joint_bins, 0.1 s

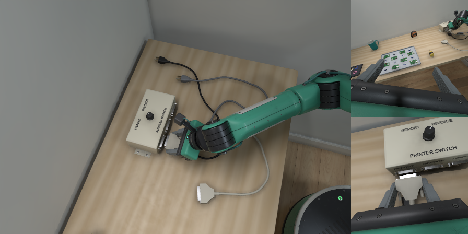R joints -4 48 12 95 -160 70 47, 526 -695 38, 42 -49 -77, -75 -66 1, 54. L joints 40 40 -31 135 -121 63 -9, 515 72 339, 52 -75 -39, -85 -40 -35, 110. Torso joints 666. Camera 642 -414 875, -18 -39 -90, -85 52 -5

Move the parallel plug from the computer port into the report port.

129 128 127 127 128 127 128 102 128 128 128 128 128 128 128 255 128
